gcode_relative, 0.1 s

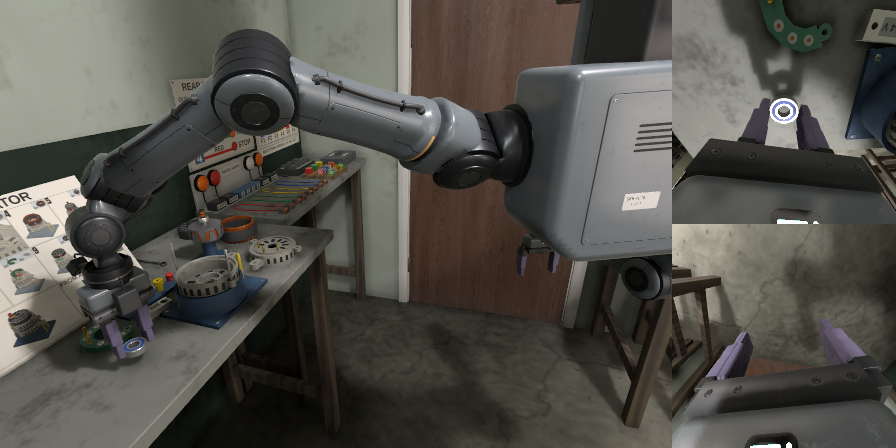R 480 -203 645, 0 0 -100, 0 100 0, 94. L -12 823 882, 0 0 -100, 77 -64 0, 39. Base. Camera -547 474 1288, 92 -3 -38, -6 -100 -7

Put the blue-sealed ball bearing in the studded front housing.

T2 G91 G1 X13.8 Y-7.6 Z17.2 A0.1 B0.0 C-1.1 S29.0
